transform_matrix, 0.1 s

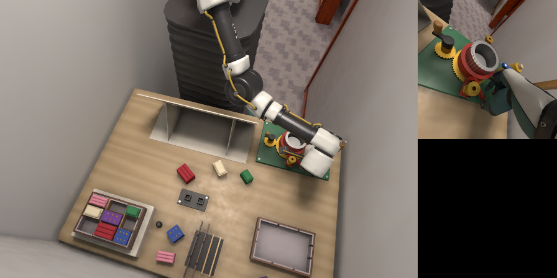R 480 -392 53, 10 -11 -99, 11 99 -10, 11, tips 15 28 124, 15 67 126, 6 43 74, -10 40 66, -21 39 60. Base. Camera 268 -831 953, -17 41 -90, 93 37 -1
matrix: -0.989 0.112 0.096 0.480 0.101 0.988 -0.115 -0.392 -0.108 -0.104 -0.989 0.053; gripper: 0.011; thumb: 0.015 0.028 0.124; index: 0.015 0.067 0.126; middle: 0.006 0.043 0.074; ring: -0.010 0.040 0.066; little: -0.021 0.039 0.060
base: 0.000 0.000 0.000

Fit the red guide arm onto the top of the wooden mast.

matrix: -0.988 0.115 0.099 0.479 0.103 0.988 -0.118 -0.392 -0.111 -0.106 -0.988 0.041; gripper: 0.012; thumb: 0.015 0.027 0.124; index: 0.015 0.067 0.125; middle: 0.006 0.043 0.075
base: 0.000 0.000 0.001
